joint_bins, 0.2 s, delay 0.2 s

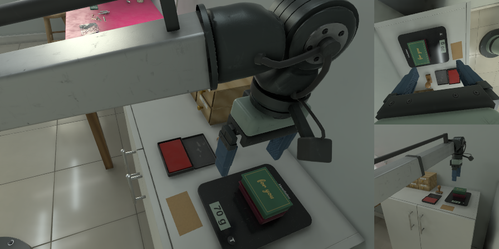R joints -31 103 232 232 0 -103 -104, 855 484 196, 0 0 -100, -71 -71 0, 94. Camera 835 230 495, -26 66 -71, 91 41 6

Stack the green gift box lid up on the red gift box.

done
